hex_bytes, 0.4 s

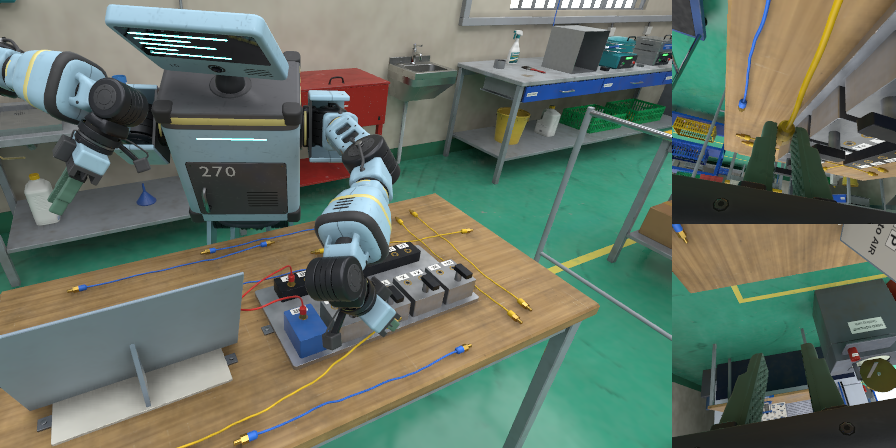R -475 384 661, -54 77 -34, 53 0 -85, 31. L 125 577 593, 52 77 37, -57 0 82, 14. Base. Camera 696, 2 52 85, 100 -4 0

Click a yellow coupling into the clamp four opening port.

7C38037BF800800800B707D28017C7800800800FF2800800800
